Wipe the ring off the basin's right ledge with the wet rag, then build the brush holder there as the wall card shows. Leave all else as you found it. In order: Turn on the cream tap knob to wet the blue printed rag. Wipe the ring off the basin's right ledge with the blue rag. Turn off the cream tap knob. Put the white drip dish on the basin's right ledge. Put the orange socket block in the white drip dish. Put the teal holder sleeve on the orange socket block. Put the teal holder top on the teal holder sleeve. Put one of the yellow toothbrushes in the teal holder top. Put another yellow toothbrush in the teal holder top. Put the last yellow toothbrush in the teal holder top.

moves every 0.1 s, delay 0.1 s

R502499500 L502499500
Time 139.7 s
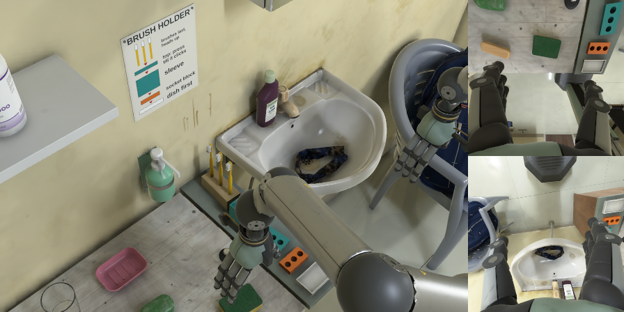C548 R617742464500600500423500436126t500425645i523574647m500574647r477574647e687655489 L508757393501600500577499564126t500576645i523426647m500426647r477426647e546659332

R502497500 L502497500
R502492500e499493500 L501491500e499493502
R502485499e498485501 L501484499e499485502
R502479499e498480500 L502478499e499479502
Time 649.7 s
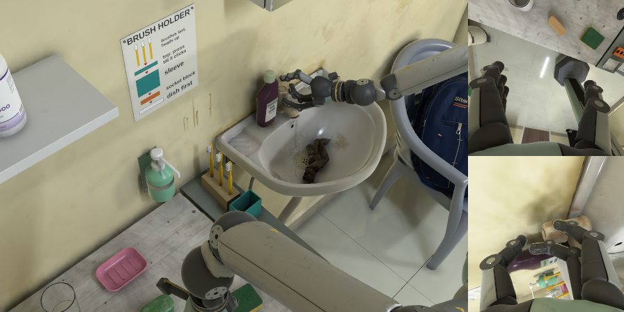C548 R540766551414533539530594486008t500458645i523520646m500484621r477520646e664699524 L489726343500600501551499586126t500576645i523426647m500426647r477426647e544628298

hold
hold
hold
hold
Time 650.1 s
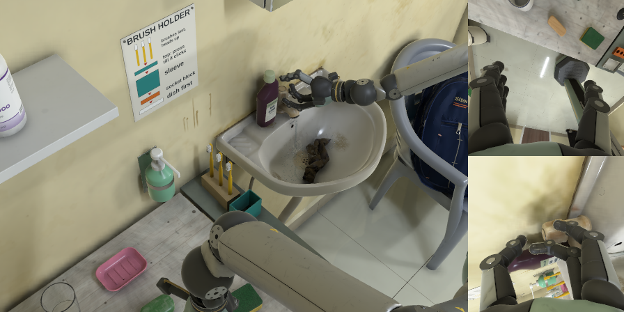C548 R540766551414533539530594487008t500458645i523520646m500484621r477519646e664699524 L489726343500600501551499586126t500576645i523426647m500426647r477426647e544628298

hold
hold
hold
hold
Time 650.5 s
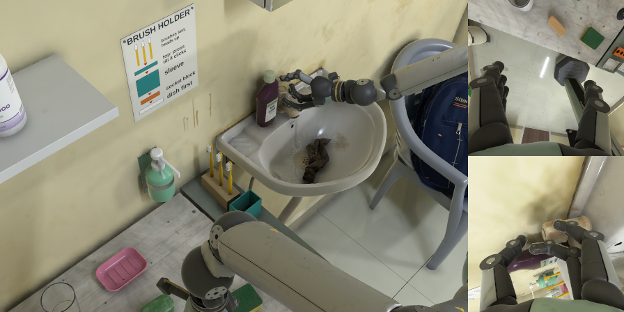C548 R540766551414533539530594487008t500458645i523520646m500484621r477519646e664699524 L489726343500600501551499586126t500576645i523426647m500426647r477426647e544628298

hold
hold
hold
hold
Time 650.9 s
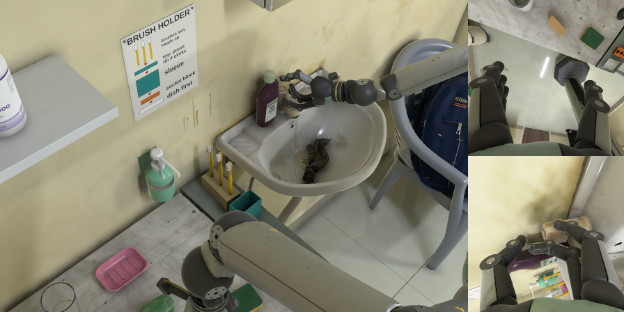C548 R540766551414533539530594487008t500458645i523520646m500484621r477519646e664699524 L489726343500600501551499586126t500576645i523426647m500426647r477426647e544628298

hold
hold
hold
hold
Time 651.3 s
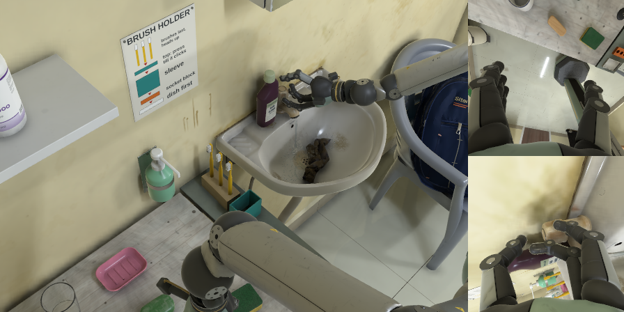C548 R540766551414533539530594487008t500458645i523520646m500484621r477519646e664699524 L489726343500600501551499586126t500576645i523426647m500426647r477426647e544628298

hold
hold
hold
hold
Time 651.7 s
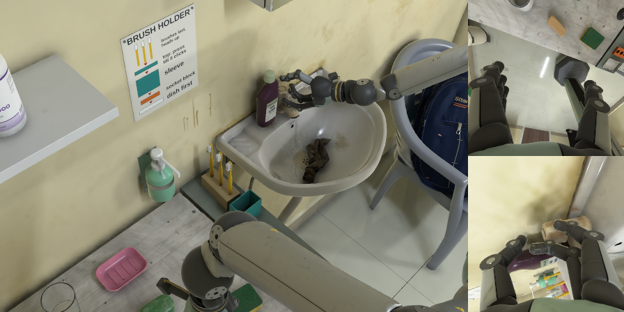C548 R540766551414533539530594487008t500458645i523520646m500484621r477519646e664699524 L489726343500600501551499586126t500576645i523426647m500426647r477426647e544628298

hold
hold
hold
hold
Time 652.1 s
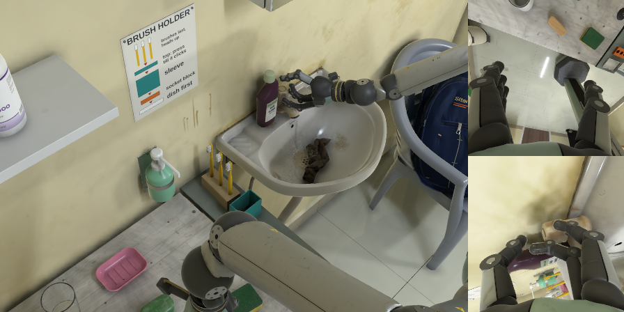C548 R540766551414533539530594487008t500458645i523520646m500484621r477519646e664699524 L489726343500600501551499586126t500576645i523426647m500426647r477426647e544628298

hold
hold
hold
hold
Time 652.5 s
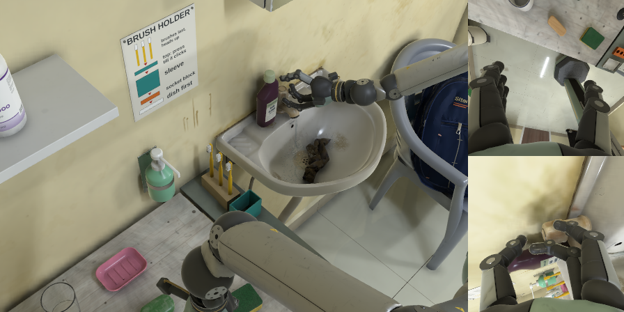C548 R540766551414533539530594487008t500458645i523520646m500484621r477519646e664699524 L489726343500600501551499586126t500576645i523426647m500426647r477426647e544628298

hold
hold
hold
hold
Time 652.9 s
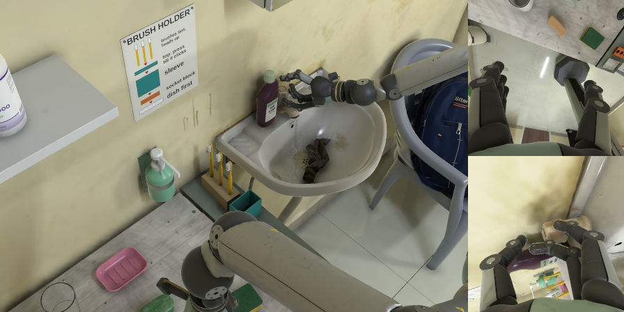C548 R540766551414533539530594487008t500458645i523520646m500484621r477519646e664699524 L489726343500600501551499586126t500576645i523426647m500426647r477426647e544628298

hold
hold
hold
hold
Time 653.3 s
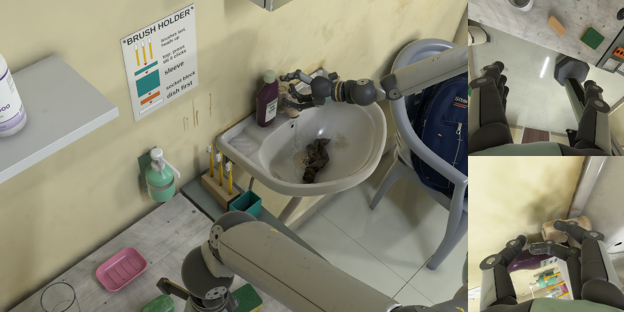C548 R540766551414533539530594487008t500458645i523520646m500484621r477519646e664699524 L489726343500600501551499586126t500576645i523426647m500426647r477426647e544628298

hold
hold
hold
hold
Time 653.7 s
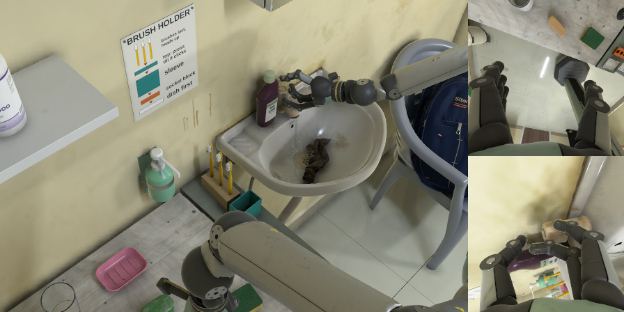C548 R540766551414533539530594487008t500458645i523520646m500484621r477519646e664699524 L489726343500600501551499586126t500576645i523426647m500426647r477426647e544628298

hold
hold
hold
hold
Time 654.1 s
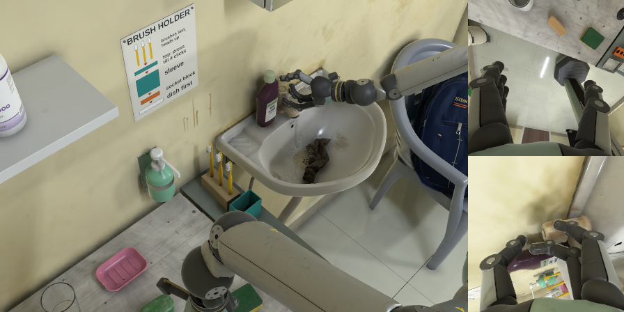C548 R540766551414533539530594487008t500458645i523520646m500484621r477519646e664699524 L489726343500600501551499586126t500576645i523426647m500426647r477426647e544628298

hold
hold
hold
hold
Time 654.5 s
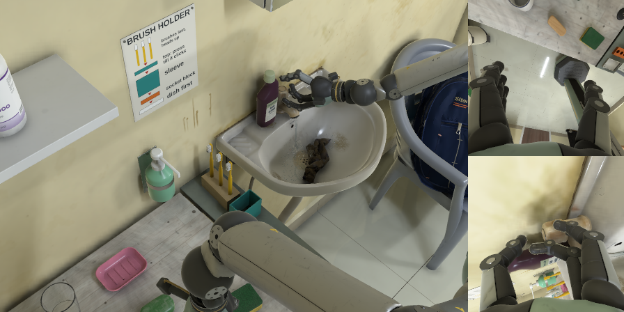C548 R540766551414533539530594487008t500458645i523520646m500484621r477519646e664699524 L489726343500600501551499586126t500576645i523426647m500426647r477426647e544628298

hold
hold
hold
hold
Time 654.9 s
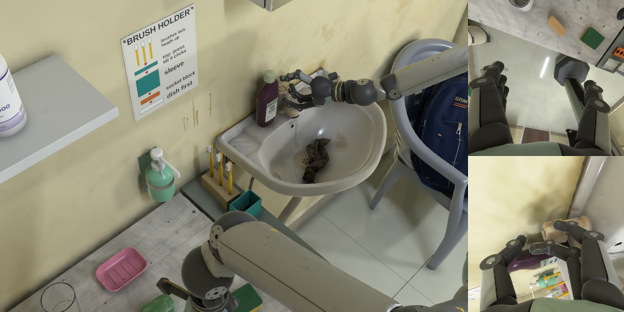C548 R540766551414533539530594487008t500458645i523520646m500484621r477519646e664699524 L489726343500600501551499586126t500576645i523426647m500426647r477426647e544628298

hold
hold
hold
hold
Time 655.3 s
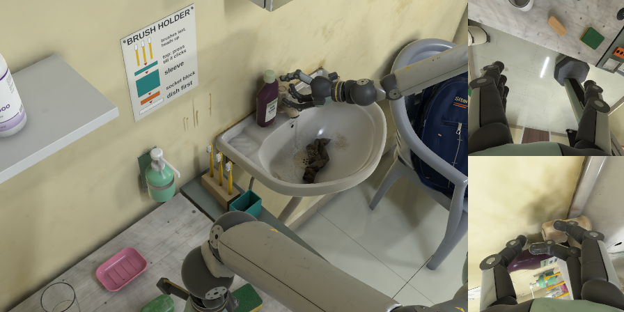C548 R540766551414533539530594487008t500458645i523520646m500484621r477519646e664699524 L489726343500600501551499586126t500576645i523426647m500426647r477426647e544628298

hold
hold
hold
hold
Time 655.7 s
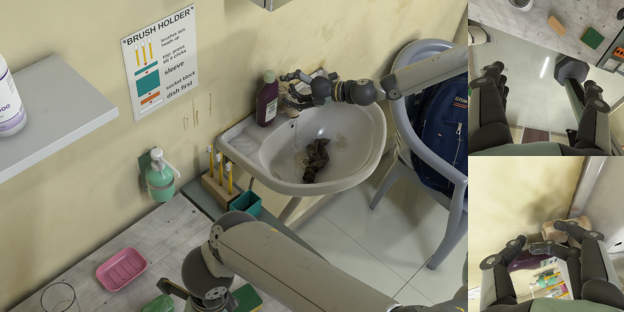C548 R540766551414533539530594487008t500458645i523520646m500484621r477519646e664699524 L489726343500600501551499586126t500576645i523426647m500426647r477426647e544628298

hold
hold
hold
hold
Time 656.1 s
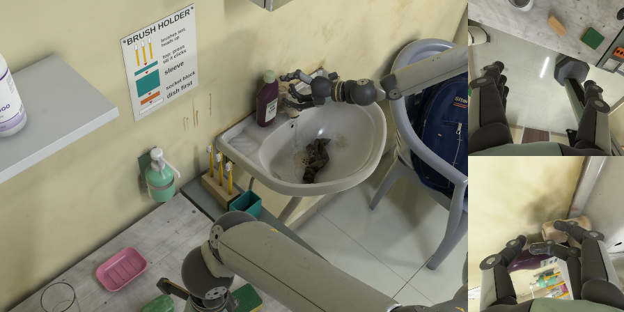C548 R540766551414533539530594486008t500458645i523520646m500484621r477519646e664699524 L489726343500600501551499586126t500576645i523426647m500426647r477426647e544628298

hold
hold
hold
hold
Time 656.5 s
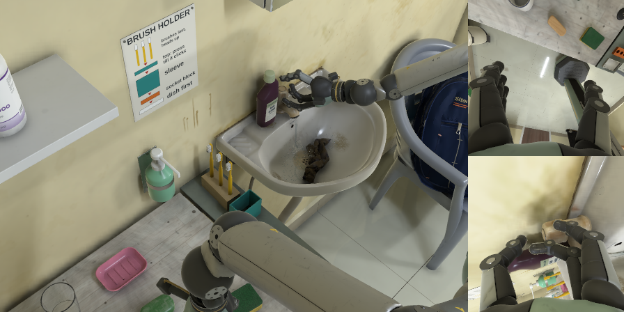C548 R540766551414533539530594486008t500458645i523520646m500484621r477519646e664699524 L489726343500600501551499586126t500576645i523426647m500426647r477426647e544628298

hold
hold
hold
hold
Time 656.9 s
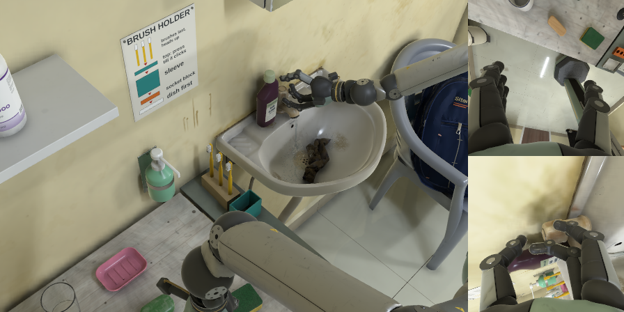C548 R540766551414533539530594486008t500458645i523520646m500484621r477519646e664699524 L489726343500600501551499586126t500576645i523426647m500426647r477426647e544628298

R488496504501504503500
R488496504501507503500
R488496504501508503500
R489496505501508503500
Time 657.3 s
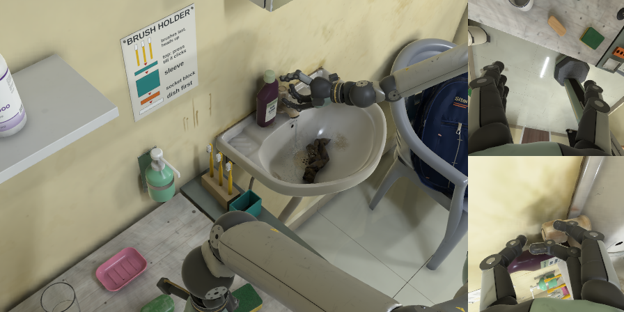C548 R540766551416533543530594485008t500458645i523520645m500484621r477520646e664699524 L489726343500600501551499586126t500576645i523426647m500426647r477426647e544628298

R489495505501508503500
R489495505501508503500
R489495505501508503500
R489496506501509503500
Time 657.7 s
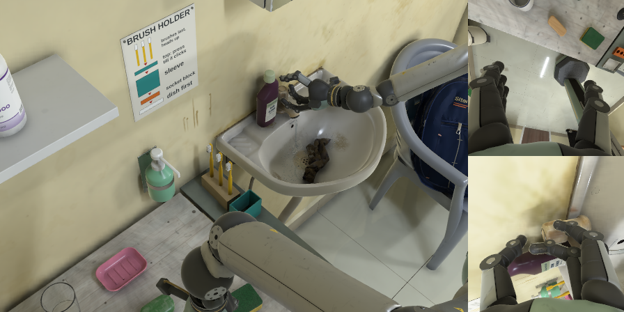C548 R539766550421533551528594483008t500458645i523520646m500484621r477521646e661701524 L489726343500600501551499586126t500576645i523426647m500426647r477426647e544628298

R489496506501509503500
R489496506501509503500
R489496507501508503500
R490496507501508503500
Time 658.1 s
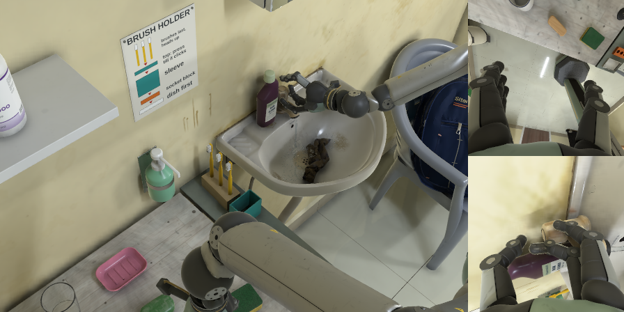C548 R539766550427534560526594479008t500458645i523520646m500484621r477521646e658702523 L489726343500600501551499586126t500576645i523426647m500426647r477426647e544628298

R490496507501509503500
R490496508502509503500e482505497
R490496508502509503500e481503497
R490496508501509503500
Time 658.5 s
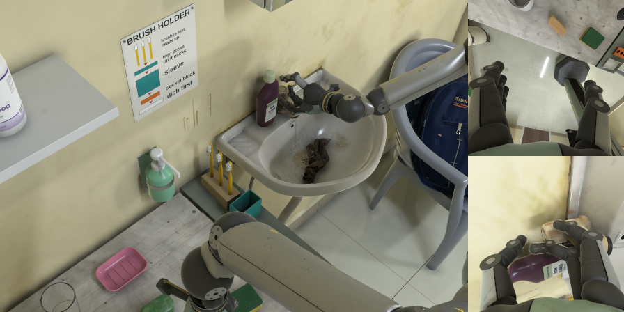C548 R539766550433533567525594477008t500458645i523520646m500484621r477521646e655704523 L489726343500600501551499586126t500576645i523426647m500426647r477426647e544628298

hold
hold
hold
hold
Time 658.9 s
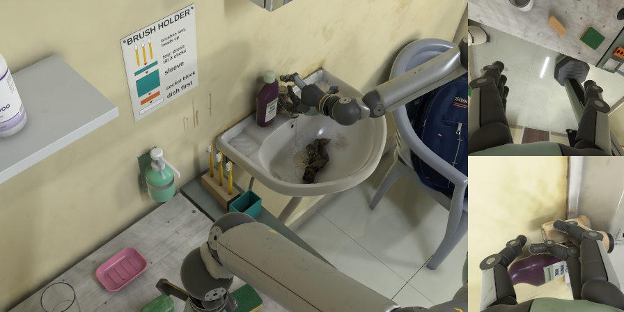C548 R539766549438534571523594475008t500458645i523521646m500484621r477522646e652704522 L488726343501600501551499586126t500576645i523426647m500426647r477426647e543628298

hold
hold
hold
hold
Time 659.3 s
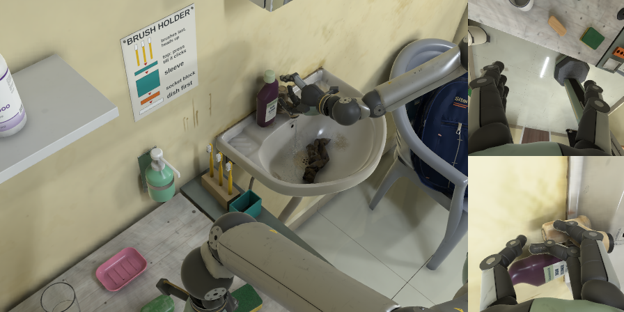C548 R539766549438534571523594475008t500458645i523521646m500484621r477522646e652704522 L489726343500600501551499586126t500576645i523426647m500426647r477426647e543628298

hold
hold
hold
hold
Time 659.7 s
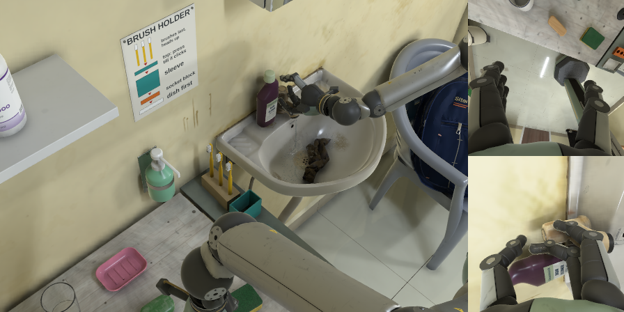C548 R539766549438534571523594475008t500458645i523521646m500484621r477522646e652704522 L489726343500600501551499586126t500576645i523426647m500426647r477426647e543628298

hold
hold
hold
hold
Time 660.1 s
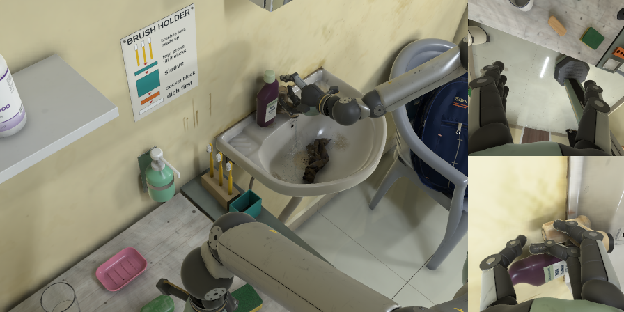C548 R539766549438534571523594475008t500458645i523521646m500484621r477522646e652704522 L489726343500600501551499586126t500576645i523426647m500426647r477426647e543628298

hold
hold
hold
hold
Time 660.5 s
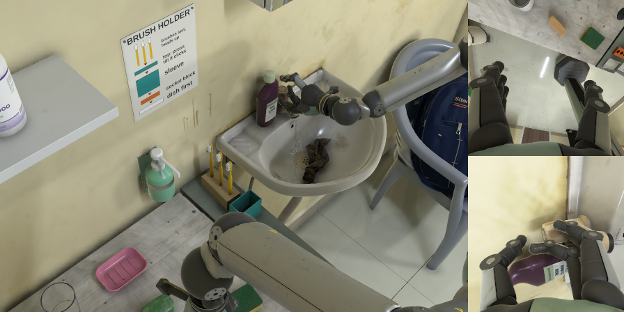C548 R539766549438534571523594475008t500458645i523521646m500484621r477522646e652704522 L489726343500600501551499586126t500576645i523426647m500426647r477426647e543628298

hold
hold
hold
hold
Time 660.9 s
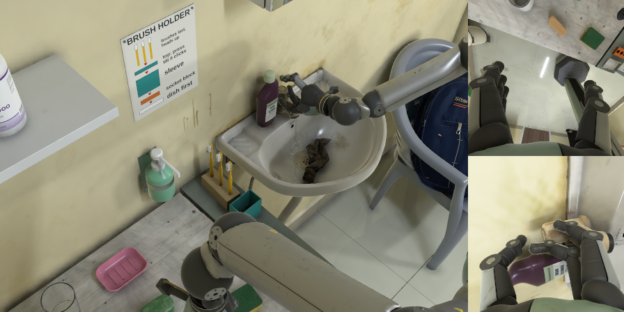C548 R539766549438534571523594475008t500458645i523521646m500484621r477522646e652704522 L489726343500600501551499586126t500576645i523426647m500426647r477426647e543628298

hold
hold
hold
hold
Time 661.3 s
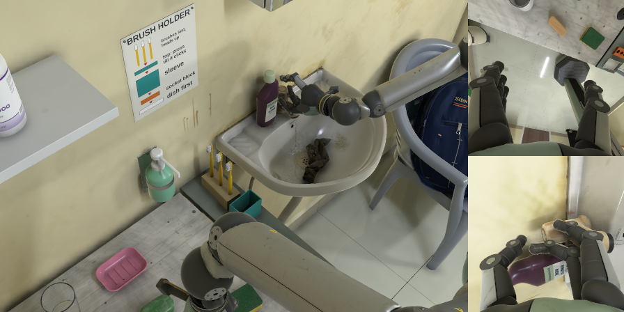C548 R539766549438534571523594475008t500458645i523521646m500484621r477522646e652704522 L489726343500600501551499586126t500576645i523426647m500426647r477426647e543628298

hold
hold
hold
hold
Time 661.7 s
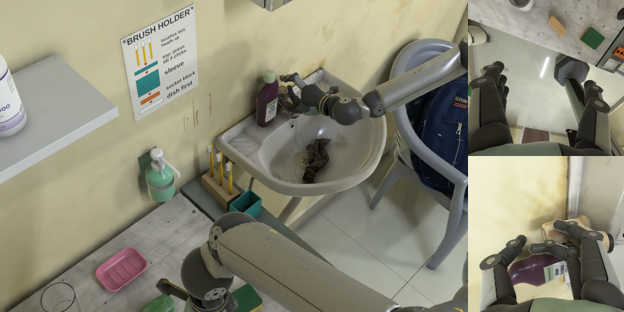C548 R539766549438534571523594475008t500458645i523521646m500484621r477522646e652704522 L489726343500600501551499586126t500576645i523426647m500426647r477426647e543628298

hold
hold
hold
hold
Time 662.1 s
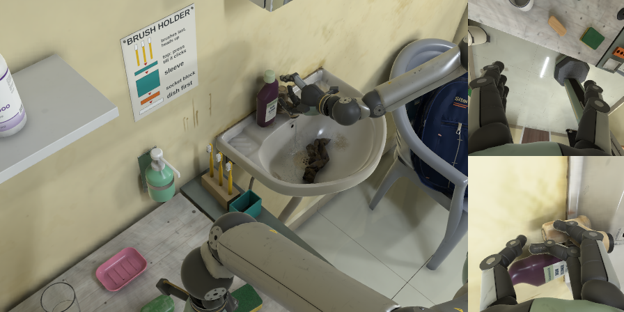C548 R539766549438534571523594475008t500458645i523521646m500484621r477522646e652704522 L489726343500600501551499586126t500576645i523426647m500426647r477426647e543628298

hold
hold
hold
hold
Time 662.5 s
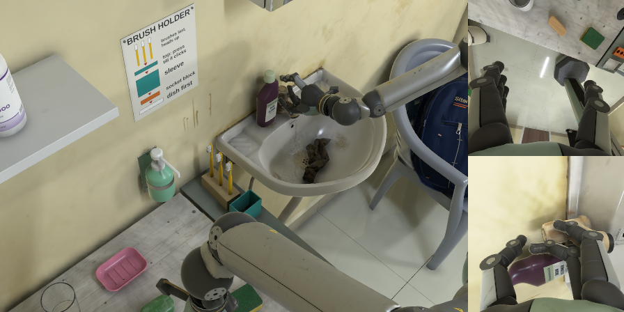C548 R539766549438534571523594475008t500458645i523521646m500484621r477522646e652704522 L489726343500600501551499586126t500576645i523426647m500426647r477426647e543628298

hold
hold
hold
hold
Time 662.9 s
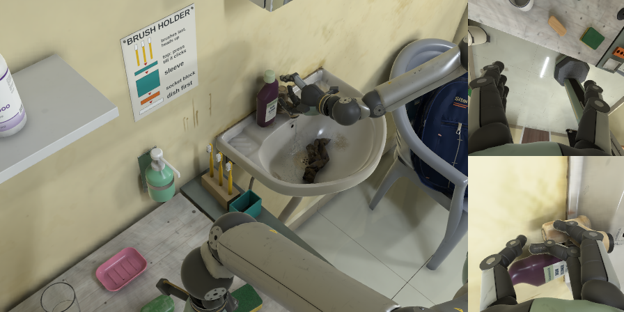C548 R539766549438534571523594475008t500458645i523521646m500484621r477522646e652704522 L489726343500600501551499586126t500576645i523426647m500426647r477426647e543628298

hold
hold
hold
hold
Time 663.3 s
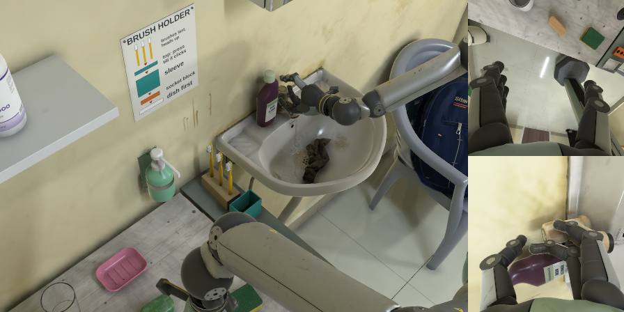C548 R539766549438534571523594475008t500458645i523521646m500484621r477522646e652704522 L489726343500600501551499586126t500576645i523426647m500426647r477426647e543628298

hold
hold
hold
hold
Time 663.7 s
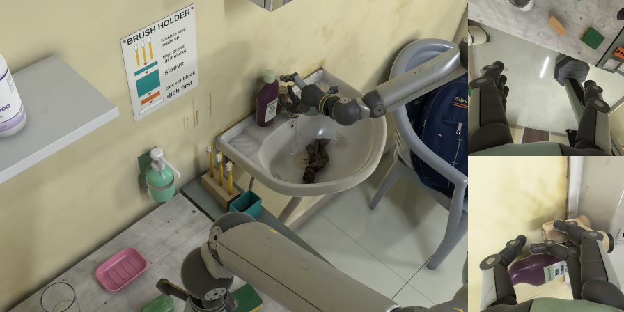C548 R539766549438534571523594475008t500458645i523521646m500484621r477522646e652704522 L489726343500600501551499586126t500576645i523426647m500426647r477426647e543628298

hold
hold
hold
hold
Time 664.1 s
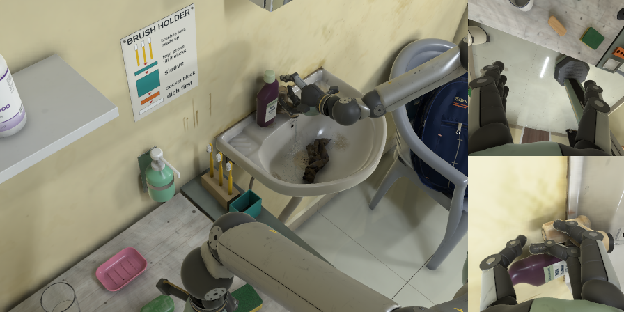C548 R539766549438534571523594475008t500458645i523521646m500484621r477522646e652704522 L489726343500600501551499586126t500576645i523426647m500426647r477426647e543628298

hold
hold
hold
hold
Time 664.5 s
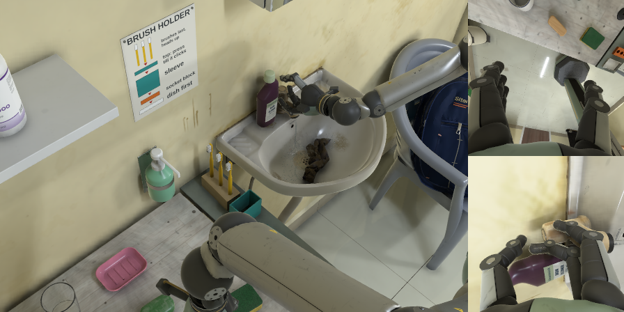C548 R539766549438534571523594475008t500458645i523521646m500484621r477522646e652704522 L489726343500600501551499586126t500576645i523426647m500426647r477426647e543628298

hold
hold
hold
hold
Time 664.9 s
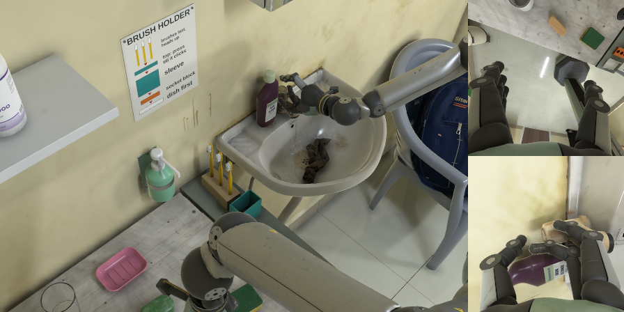C548 R539766549438534571523594475008t500458645i523521646m500484621r477522646e652704522 L489726343500600501551499586126t500576645i523426647m500426647r477426647e543628298

hold
hold
hold
hold
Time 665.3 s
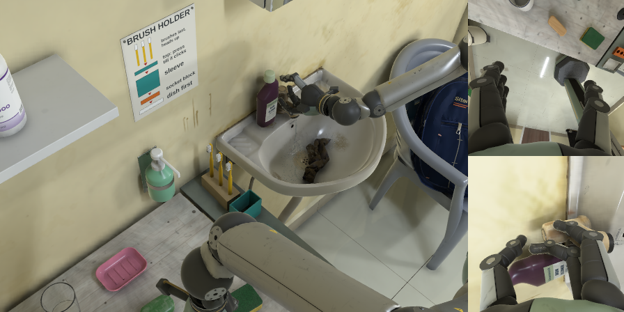C548 R539766549438534571523594475008t500458645i523521646m500484621r477522646e652704522 L489726343500600501551499586126t500576645i523426647m500426647r477426647e543628298

hold
hold
hold
hold
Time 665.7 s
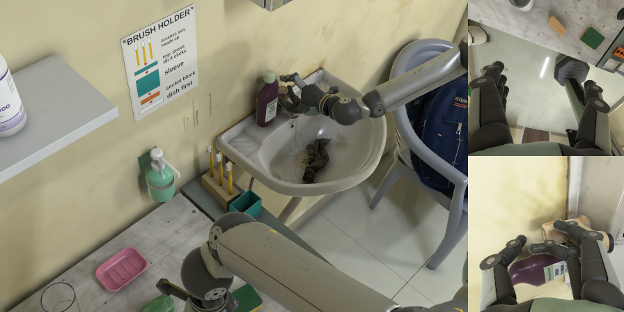C548 R539766549438534571523594475008t500458645i523521646m500484621r477522646e652704522 L489726343500600501551499586126t500576645i523426647m500426647r477426647e543628298

hold
hold
hold
hold
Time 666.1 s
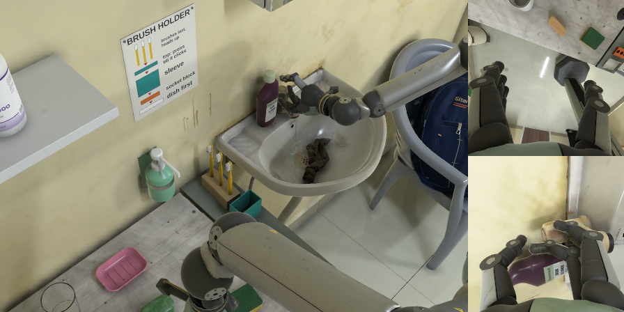C548 R539766549438534571523594475008t500458645i523521646m500484621r477522646e652704522 L489726343500600501551499586126t500576645i523426647m500426647r477426647e543628298

R492497509502505503500
R492497509502508503500
R492497509502509503500
R492497509501509503500
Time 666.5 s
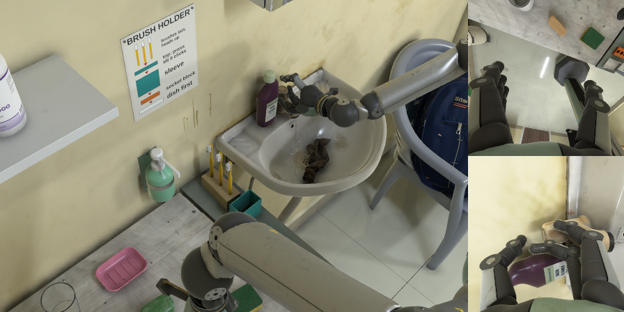C548 R538766549441533574522594475008t500458645i523521646m500484621r477522646e650705522 L489726343500600501551499586126t500576645i523426647m500426647r477426647e543628298

R492497510501508503500
R492497510501508503500
R493497510502506503500
R493497511
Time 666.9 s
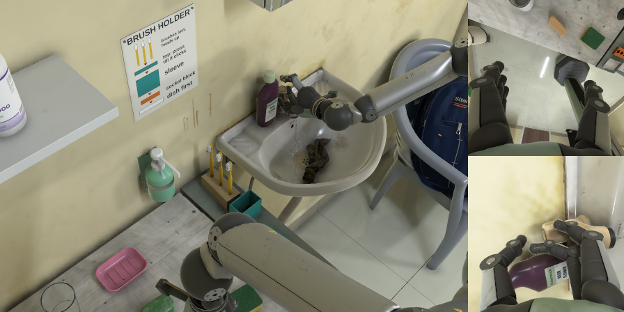C548 R538766549449533579519594473008t500458645i523521647m500484621r477522646e646707521 L488726343501600501551499586126t500576645i523426647m500426647r477426647e543628298

hold
hold
hold
hold
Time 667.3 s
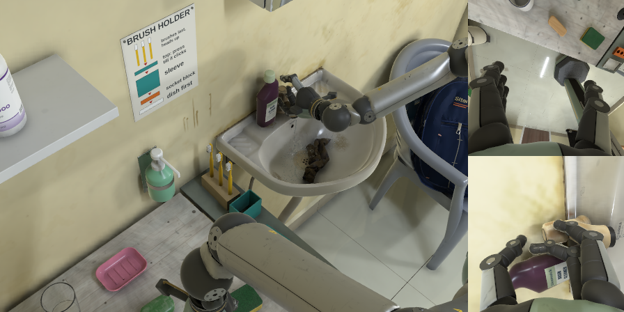C548 R538766549450533580519594473008t500458645i523521647m500484621r477522646e645708520 L488726343501600501551499586126t500576645i523426647m500426647r477426647e543628298

hold
hold
hold
hold
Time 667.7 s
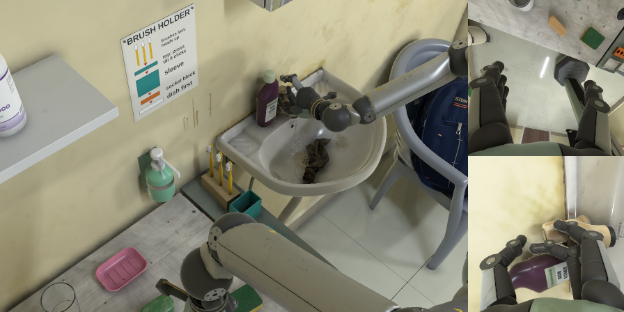C548 R538766549450533580518594473008t500458645i523521647m500484621r477522646e645708520 L488726343501600501551499586126t500576645i523426647m500426647r477426647e543628298

hold
hold
hold
hold
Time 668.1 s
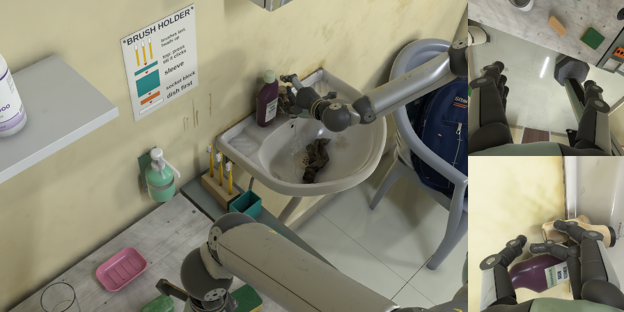C548 R538766549450533580518594473008t500458645i523521647m500484621r477522646e645708520 L488726343501600501551499586126t500576645i523426647m500426647r477426647e543628298

hold
hold
hold
hold
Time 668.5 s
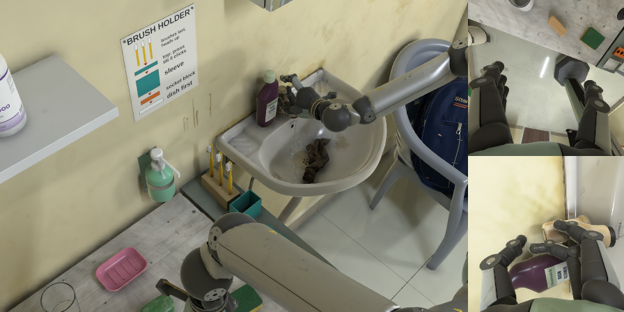C548 R538766549450533580518594473008t500458645i523521647m500484621r477522646e645708520 L488726343501600501551499586126t500576645i523426647m500426647r477426647e543628298

hold
hold
hold
hold
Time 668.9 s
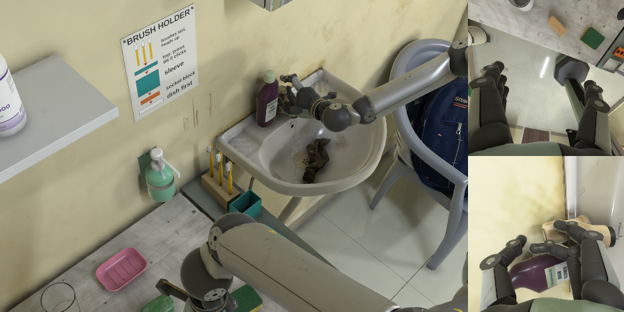C548 R538766549450533580518594473008t500458645i523521647m500484621r477522646e645708520 L488726343501600501551499586126t500576645i523426647m500426647r477426647e543628298

hold
hold
hold
hold
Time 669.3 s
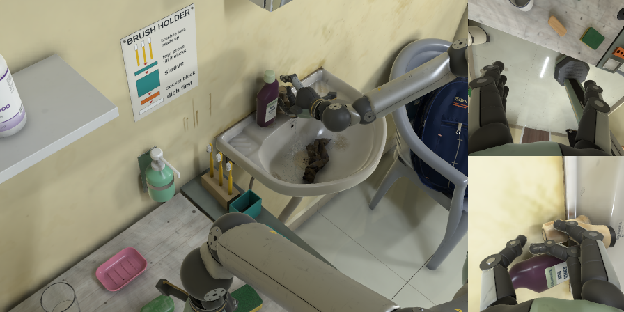C548 R538766549450533580518594473008t500458645i523521646m500484621r477522646e645708520 L488726343501600501551499586126t500576645i523426647m500426647r477426647e543628298

hold
hold
hold
hold
